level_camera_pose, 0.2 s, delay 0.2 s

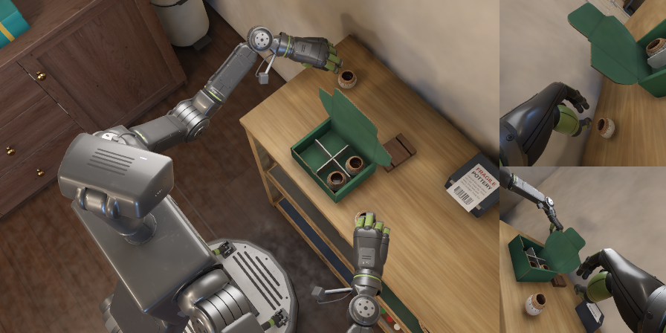R 106 1270 343, 25 73 64, -1 -66 75, 16, tips 15 31 124, 23 63 125, 6 63 125, -10 40 66, -21 39 60. L 42 1323 818, 53 84 11, -81 46 37, 16, tips 15 -31 124, 24 -62 125, 6 -62 125, -10 -40 66, -21 -39 60. Base. Camera 1450, -13 92 37, 99 14 0
R527818336525573564499434575016t500500500i500500500m500500500r500500500l500500500 L511831455553584511419546537016t500500500i500500500m500500500r500500500l500500500 B500500500

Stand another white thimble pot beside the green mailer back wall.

R535816332533564570507425565017 L524839459551585516417544534016
